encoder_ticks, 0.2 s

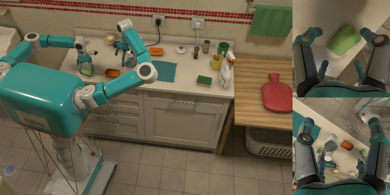R joints 94 82 -60 106 -66 108 141, 394 -336 1188, 0 0 -100, 0 100 0, 126, tips 0 -73 123, 72 0 123, 0 72 123, -72 0 123. L joints 83 23 -75 82 -96 87 -24, 460 22 927, 0 0 -100, -14 -99 0, 98, tips 0 56 123, 56 0 123, 0 -56 123, -56 0 123. Torso joints 463. Base. Camera -771 -904 2379, 59 23 -77, 34 -94 -3
3115,2980,1367,3256,1298,3277,3647,126,0,-73,123,72,0,123,0,72,123,-72,0,123,2989,2312,1199,2983,959,3033,1780,98,0,56,123,56,0,123,0,-56,123,-56,0,123,463,0,0,2048

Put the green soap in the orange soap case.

3115,2980,1367,3256,1298,3277,3647,126,0,-73,123,72,0,123,0,72,123,-72,0,123,2981,2309,1192,2988,951,3025,1786,98,0,56,123,56,0,123,0,-55,123,-56,0,123,463,0,0,2048
